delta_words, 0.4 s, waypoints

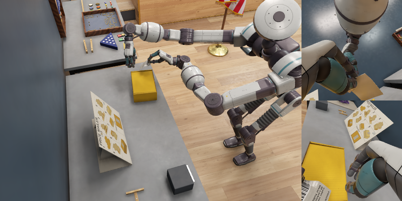R -155 1114 1436, 14 99 -5, -28 -1 -96, 15, tips 21 40 154, 30 76 154, 6 76 154. L -24 1114 1472, -88 47 4, 47 88 -2, 0, tips 21 -49 152, 30 -65 154, 6 -65 155. Base. Camera 1303, -1 72 69, 100 2 0

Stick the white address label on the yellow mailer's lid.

R right 0 close 1t500499500 L left 12 up 25 near 31 ccw 4 tipright 1t500494498i500505498m500502499 B500500500
